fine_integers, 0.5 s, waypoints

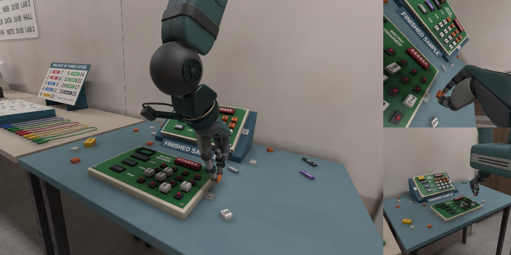R 405 -113 67, -1 -19 -98, 100 -7 0, 3, tips 15 33 124, 16 59 125, 6 43 73. Base. Camera 63 -249 272, 82 50 -29, 53 -85 5
40455,-11261,6713,21965,20407,-2129,338,1492,3296,12410,1565,5938,12517,622,4329,7266,0,0,0

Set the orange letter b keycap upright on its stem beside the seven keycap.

38999,-6108,6024,21064,21530,-1834,126,1497,3443,12395,1551,5858,12509,591,4401,7289,-12,0,11
